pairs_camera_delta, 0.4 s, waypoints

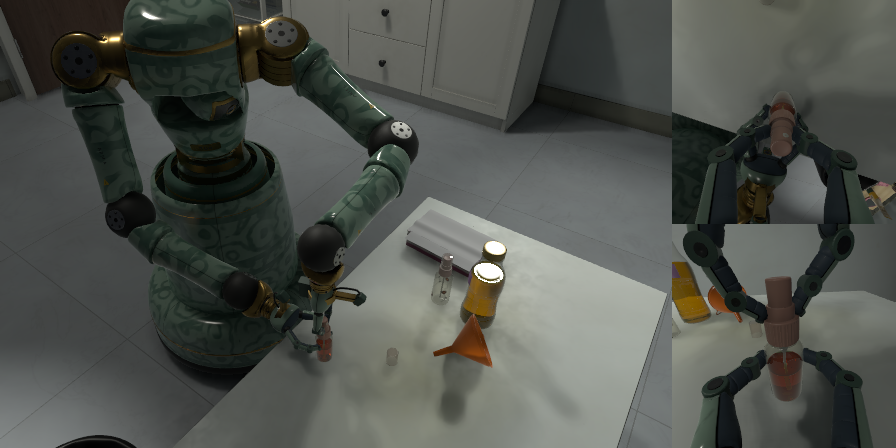R -23 194 840, 85 43 -31, -52 55 -66, 22, tips 0 -16 95, 0 17 96. L -20 167 812, 0 77 64, -30 61 -73, 12, tips 0 9 95, 0 -14 95. Camera 730, 0 -77 -64

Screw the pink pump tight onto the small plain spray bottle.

R: position x=-1 y=+1 z=+1 rotation rx=+0.1 ry=-0.2 rz=+0.0 grip=-15 thumb thumb_x=+0 thumb_y=+28 thumb_z=-17 index index_x=+0 index_y=-38 index_z=-29 | L: position x=+0 y=+7 z=+9 rotation rx=+0.2 ry=+1.7 rz=+1.5 grip=-12 thumb thumb_x=+0 thumb_y=-23 thumb_z=-14 index index_x=+0 index_y=+34 index_z=-23
